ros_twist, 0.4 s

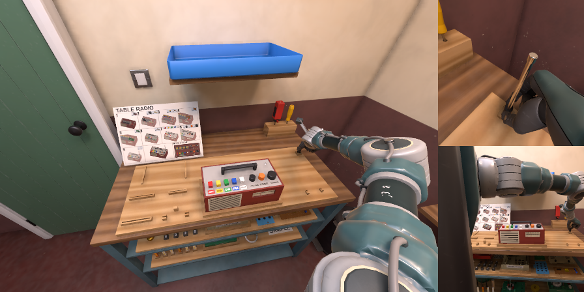R 475 -766 62, 42 -3 -91, -7 -100 0, 2, tips 15 34 124, 16 60 125, 7 44 69, -9 40 61, -21 40 55. Base. Head -31 40. Camera 127 -51 636, 66 -39 -64, -51 -86 0

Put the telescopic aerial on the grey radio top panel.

twist: {linear: {x: -0.021, y: 0.153, z: 0.153}, angular: {x: -0.02, y: -0.01, z: 1.02}}
gripper: {position: 0.000}
thumb: {thumb_x: 0.000, thumb_y: 0.000, thumb_z: 0.000}
index: {index_x: 0.000, index_y: 0.000, index_z: 0.000}
middle: {middle_x: 0.000, middle_y: 0.001, middle_z: -0.011}
ring: {ring_x: -0.002, ring_y: 0.000, ring_z: -0.007}
little: {little_x: -0.002, little_y: 0.001, little_z: -0.007}
cmd_vel: {linear: {x: 0.000, y: 0.000}, angular: {z: 0.000}}
head: {pan: 0.00, tilt: 0.00}
